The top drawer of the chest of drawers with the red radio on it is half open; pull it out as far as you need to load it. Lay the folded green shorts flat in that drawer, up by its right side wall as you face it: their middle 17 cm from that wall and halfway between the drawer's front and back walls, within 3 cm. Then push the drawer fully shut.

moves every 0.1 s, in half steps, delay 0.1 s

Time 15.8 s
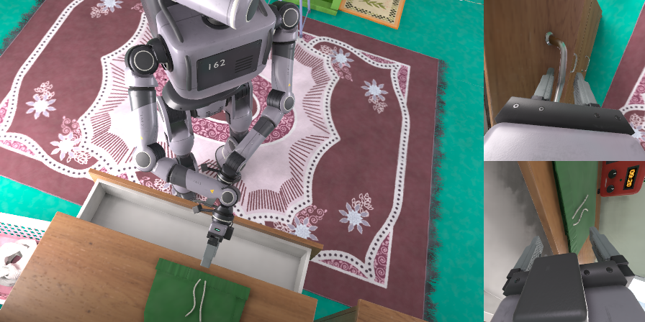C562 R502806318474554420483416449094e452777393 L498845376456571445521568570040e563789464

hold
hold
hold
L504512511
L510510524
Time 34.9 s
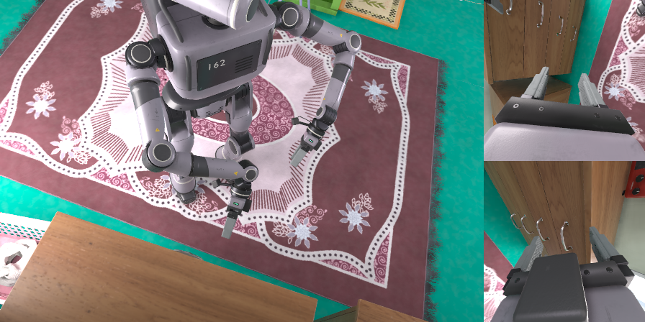C562 R518814345478567429480425437094e463752381 L580825417456570445522568569059e624761514

done
